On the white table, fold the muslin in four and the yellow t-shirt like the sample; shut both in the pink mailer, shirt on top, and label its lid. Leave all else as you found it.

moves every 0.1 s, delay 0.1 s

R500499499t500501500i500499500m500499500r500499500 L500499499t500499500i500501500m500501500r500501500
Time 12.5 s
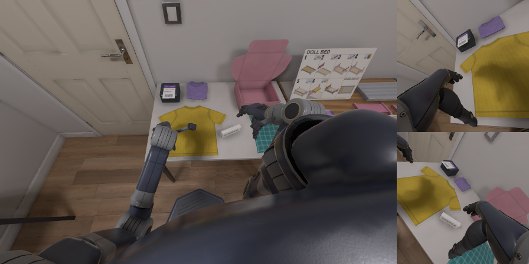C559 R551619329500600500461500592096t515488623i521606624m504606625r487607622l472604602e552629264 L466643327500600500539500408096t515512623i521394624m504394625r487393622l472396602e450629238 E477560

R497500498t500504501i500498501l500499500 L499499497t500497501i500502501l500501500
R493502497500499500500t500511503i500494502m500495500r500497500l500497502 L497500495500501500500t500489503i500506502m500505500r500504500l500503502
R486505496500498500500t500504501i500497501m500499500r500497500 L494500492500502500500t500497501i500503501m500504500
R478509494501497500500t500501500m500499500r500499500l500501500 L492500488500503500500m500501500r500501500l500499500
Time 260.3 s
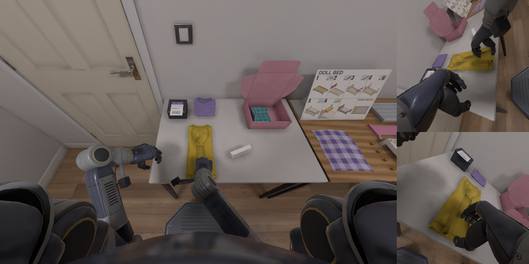C556 R502666304500600503501497600048t515515624i521578626m504578625r487578622l473581610e551625215 L450642305500600500423500436030t515476624i521431625m504430625r487431621l472428610e449630230 E500556

R500509499
R501504500
R501501500
hold
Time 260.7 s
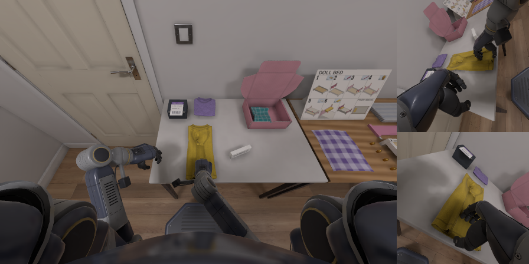C556 R502670304500600503501497600048t515515624i521578626m504578625r487578622l473581610e551625215 L450642305500600500423500436030t515476624i521431625m504430625r487431621l472428610e449630230 E500556

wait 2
R500501499
R500503499
R500504499
R500504499
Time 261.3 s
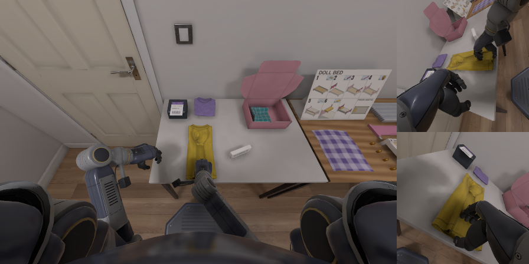C556 R501671304500600503501497600048t515515624i521578626m504578625r487578622l473581610e551625215 L450642305500600500423500436030t515476624i521431625m504430625r487431621l472428610e449630230 E500556

R501504499
hold
Rt501500501
Ri501500499m500501500
hold
Rt501500500
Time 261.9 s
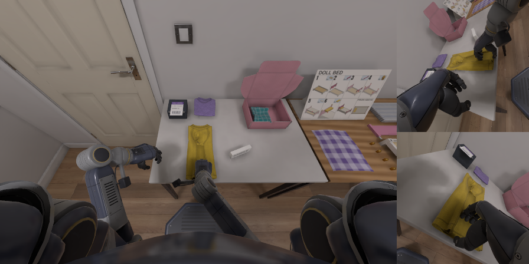C556 R501671304500600503501497600048t514515624i521578625m504578625r487578622l473581610e551625215 L450642305500600500423500436030t515476624i521431625m504430625r487431621l472428610e449630230 E500556

hold
Rr500498500l500497500
R500503500t501506499i499497500m500498499r500495500l500494500
R500503501t501514498i499493499m500496499
R501503502t502524495i499488499m500494499
R501503502t503528493i500485498m501492499r500497500l500498500
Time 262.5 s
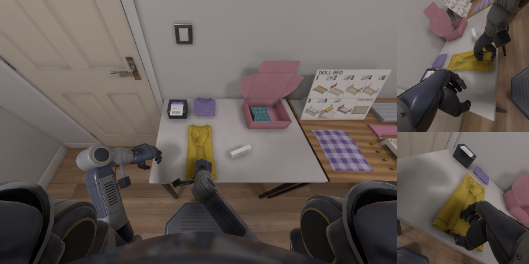C556 R501672305500600503501497600036t515524623i521574624m504576624r487574622l473575610e551625215 L450642305500600500423500436030t515476624i521431625m504430625r487431621l472428610e449630230 E500556

Rt502520494i500487498m501492499r500495500l500496500
R501502500t501507499i500492499m500493500r500494500l500494500
R500503500t499496503i500498500r500493500l500493500
R500503500t499493504l500494500
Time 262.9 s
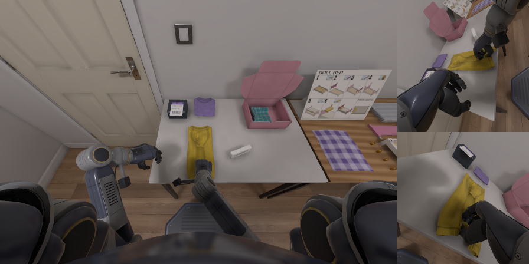C556 R501672306500600504501496600004t517545618i521562623m504566623r487568622l472570610e551625216 L450642305500600500423500436030t515476624i521431625m504430625r487431621l472428610e449630230 E500556

R501504500t499491503i500502501m500500501r500498500l500498500
R501504500t499489503i500505502m500502502r500502500l500502500
R501504500t499487503i500507502m500503502r500504500l500504500
Rt499490503i501506502m500502502r500501500l500502500
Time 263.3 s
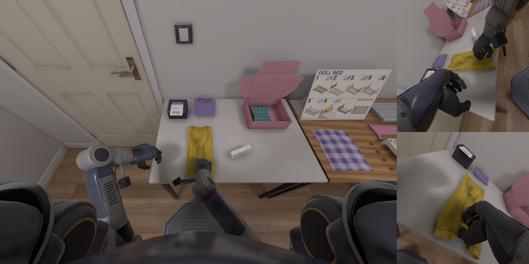C556 R501672307500600504501496600013t516535622i520561624m504564624r487566622l472568610e551626217 L450642305500600500423500436030t515476624i521431625m504430625r487431621l472428610e449630230 E500556

R501505500t499491503i501505502m500502502
R501505500t499495502i501501501m500500501r500497500l500498500
R501505500t500503500i500499500r500495500l500494500
R501505500t501512496i499494498m500497499r500495500
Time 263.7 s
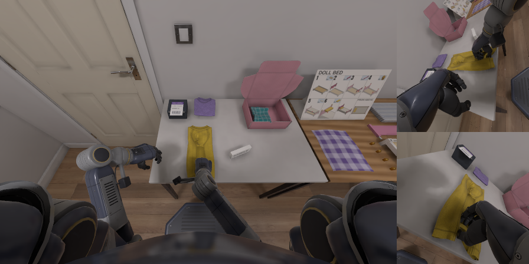C556 R501672307500600504501496600018t516532624i521564625m504564625r487565622l472568610e551626217 L450642305500600500423500436030t515476624i521431625m504430625r487431621l472428610e449630230 E500556

R501505501t502521493i499490497m500495498
Rt502522491i499489496m500494498l500498500
R500504500t501517493i500491497m500495499r500498500
Ri500490497l500498500
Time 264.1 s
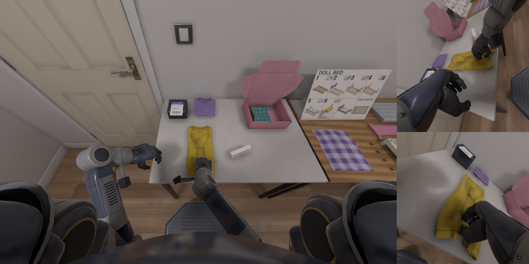C556 R501672308500600504501496600000t517544620i520559623m504560623r487561622l472563610e551626218 L450642305500600500423500436030t515476624i521431625m504430625r487431621l472428610e449630230 E500556

R501504500t502516492m500497499r500498500
Rt502517492i500489497m500496499r500498500l500498500
R501504501i499488496l500498500
R501505501t501518491m500496499r500498500
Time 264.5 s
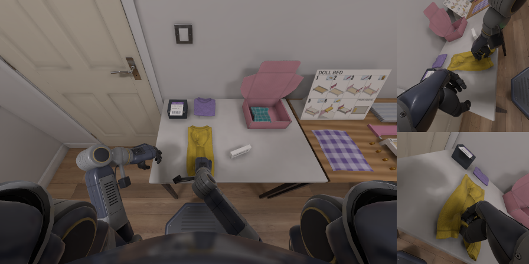C556 R501672308500600504501496600000t517544621i521559624m504558623r487558622l472561610e551626219 L450642305500600500423500436030t515476624i521431625m504430625r487431621l472428610e449630230 E500556

R501505502i499487496m500496499l501498500
R501504502t502519491
Rm501496499r500499500
Rt502520490i500487495m501495498r500498500l500499500
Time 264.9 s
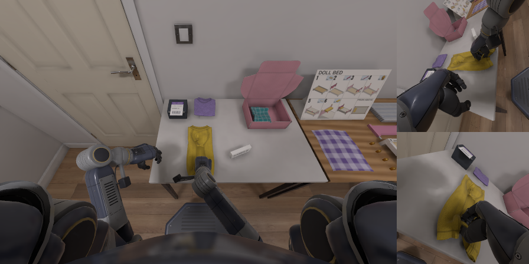C556 R501672309500600504501496600000t517544621i520558624m504557623r487557622l473559610e551627220 L450642305500600500423500436030t515476624i521431625m504430625r487431621l472428610e449630230 E500556

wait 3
R501503500t501516493i500489496m500497499
R501502500t501513494i500491497
R501499500t500511496i500492498m500498500l500499500
R501495501499500499500t500510497
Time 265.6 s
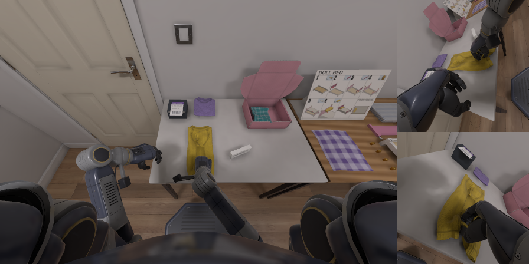C556 R501672309500600503501497600000t517544621i521558624m504557624r487555622l473558610e551627220 L450642305500600500423500436030t515476624i521431625m504430625r487431621l472428610e449630230 E500556

R501490502498500499500t500509497i500493498
R500487502i500492498r500499500l500499500
R500485502499500500500
R500483503498500500500t500508497
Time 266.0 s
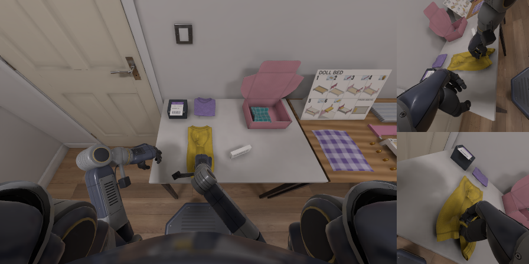C556 R502667310501600501501499600000t517544622i521559625m504557624r487555622l472556610e552628223 L450642305500600500423500436030t515476624i521431625m504430625r487431621l472428610e449630230 E500556

R501482504497500500500r500499500
R500483506497500500500l500499500
R500483508497500500500
R500483510497500500500
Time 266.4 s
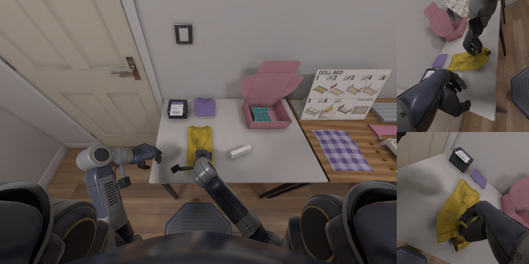C556 R501660312501600498501502600000t517543622i521558625m504557624r487554622l472556610e553630231 L450642305500600500423500436030t515476624i521431625m504430625r487431621l472428610e449630230 E500556

R501484511496500500500
R501485513496500500500t500508497
R500486514496500500500
R500488514496500500500
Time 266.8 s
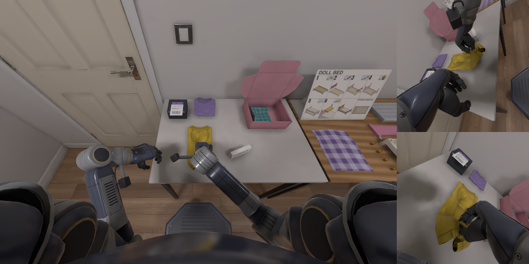C556 R502653318501600492501508600000t517543622i521558625m504557624r487553622l472555610e558631248 L450642305500600500423500436030t515476624i521431625m504430625r487431621l472428610e449630230 E500556

R500490515496500500500i499493498
R501491516496500501500
R501492516496500501500
R501493517497500500500
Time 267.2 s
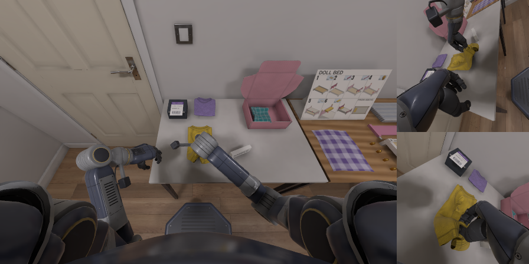C556 R502649324500599486501514599000t516543622i521558625m504557624r487553622l472555610e560628263 L450642305500600500423500436030t515476624i521431625m504430625r487431621l472428610e449630230 E500556

R501494519497500500500
R500494519496500500500
R500495518496500500500
R501497518497500501500e501489521
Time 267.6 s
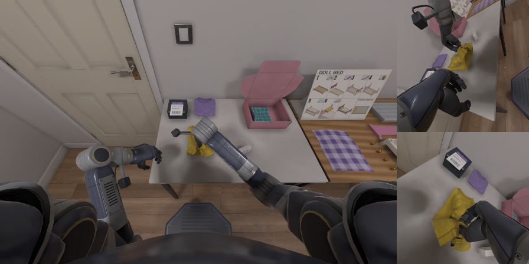C556 R502647332501598480501520598000t516543622i520558625m504556624r487553622l472555610e560625274 L450642305500600500423500436030t515476624i521431625m504430625r487431621l472428610e449630230 E500556

R501499518497500501500
R501500518496500500500
R501502518496500500500
R501504518496500500500
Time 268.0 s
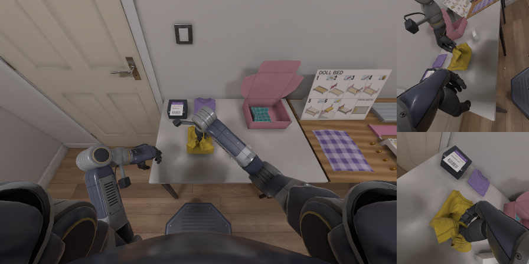C556 R502647340501597474501526597000t516543622i520558625m504556624r487553622l472555610e559620283 L450642305500600500423500436030t515476624i521431625m504430625r487431621l472428610e448629229 E500556

R500506518496500500500
R500507518497500500500
R501508517497501500500
R501508516496501501500
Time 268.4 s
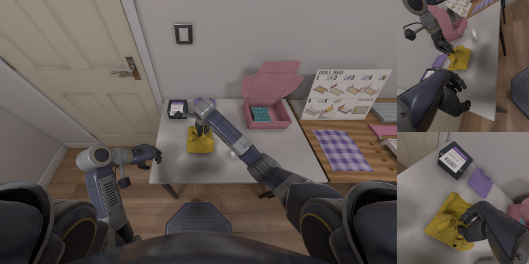C556 R502650349501595468501532595000t516543622i520558625m504556624r487553622l472555610e558616289 L450642305500600500423500436030t515476624i521431625m504430625r487431621l472428610e449629229 E500556

R501509515496500501500
R501510514496500500500
R500510513497500500500
R500511512497500500500
